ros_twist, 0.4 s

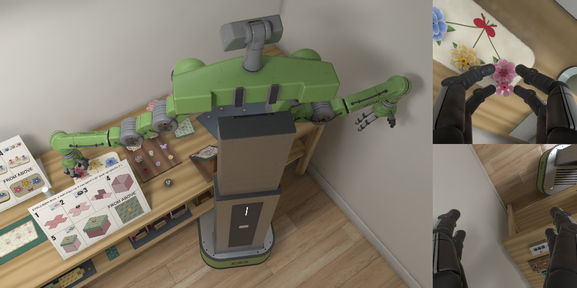R 79 -608 274, 0 -1 -100, 0 100 -1, 126, tips 18 -74 147, 18 74 147, -18 74 147, -18 -74 147. L 108 759 75, -1 0 -100, -82 57 0, 28, tips 18 22 146, 18 -22 146, -18 -22 147, -18 22 147. Base. Camera -792 218 1602, 54 -7 -84, -12 -99 0

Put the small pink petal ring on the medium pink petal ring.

right_twist: {linear: {x: 0.001, y: -0.001, z: -0.001}, angular: {x: 0.00, y: 0.00, z: 0.00}}
right_gripper: {position: 0.126}
right_thumb: {thumb_x: 0.000, thumb_y: 0.000, thumb_z: 0.000}
right_index: {index_x: 0.000, index_y: 0.000, index_z: 0.000}
right_middle: {middle_x: 0.000, middle_y: 0.000, middle_z: 0.000}
right_ring: {ring_x: 0.000, ring_y: 0.000, ring_z: 0.000}
left_twist: {linear: {x: -0.001, y: -0.004, z: -0.003}, angular: {x: 0.00, y: -0.02, z: 0.00}}
left_gripper: {position: 0.028}
left_thumb: {thumb_x: 0.000, thumb_y: 0.000, thumb_z: 0.000}
left_index: {index_x: 0.000, index_y: 0.000, index_z: 0.000}
left_middle: {middle_x: 0.000, middle_y: 0.000, middle_z: 0.000}
left_ring: {ring_x: 0.000, ring_y: 0.000, ring_z: 0.000}
cmd_vel: {linear: {x: 0.000, y: 0.000}, angular: {z: 0.000}}
